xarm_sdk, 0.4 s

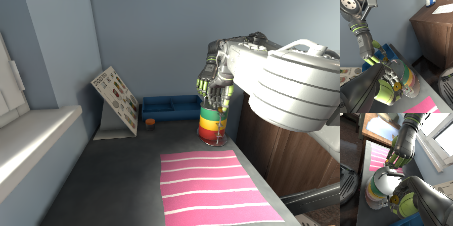R 410 -202 175, -2 -5 -100, 33 94 -5, 21, tips 15 29 124, 21 64 125, 4 66 125, -13 61 121, -28 64 109. L 366 -59 175, -3 5 -100, -18 98 5, 20, tips 16 -30 124, 22 -64 125, 4 -66 125, -12 -60 122, -27 -62 109. Base. Camera 456 565 420, 17 -90 -41, -98 -18 -1
right.set_servo_cartesian([410.0, -202.2, 174.8, -177.1, -0.1, 160.7])
right.set_gripper_position(190)
right.move_thumb(14.9, 28.5, 123.9)
right.move_index(21.0, 64.5, 125.0)
right.move_middle(3.9, 65.5, 124.6)
right.move_ring(-12.5, 61.2, 121.2)
right.move_little(-27.9, 63.7, 109.0)
left.set_servo_cartesian([365.6, -59.2, 175.0, 176.9, -1.0, -169.5])
left.set_gripper_position(178)
left.move_thumb(15.7, -29.7, 123.9)
left.move_index(21.6, -63.9, 124.7)
left.move_middle(3.8, -65.8, 125.2)
left.move_ring(-12.5, -59.6, 121.7)
left.move_little(-27.1, -61.6, 109.4)
base.move(0.0, 0.0, 0.0)

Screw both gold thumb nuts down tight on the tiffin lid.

right.set_servo_cartesian([410.9, -199.5, 174.7, -177.0, -0.2, 123.1])
right.set_gripper_position(55)
right.move_thumb(15.1, 40.4, 120.9)
right.move_index(21.0, 59.5, 124.0)
right.move_middle(4.0, 64.6, 124.3)
right.move_ring(-12.5, 61.0, 121.1)
right.move_little(-27.8, 63.5, 108.9)
left.set_servo_cartesian([365.9, -57.9, 176.2, 177.5, -0.4, -207.7])
left.set_gripper_position(46)
left.move_thumb(16.3, -39.9, 121.1)
left.move_index(21.2, -58.6, 123.1)
left.move_middle(4.4, -60.3, 123.2)
left.move_ring(-12.5, -59.5, 121.7)
left.move_little(-27.0, -61.6, 109.4)
base.move(-0.1, 0.0, 0.0)
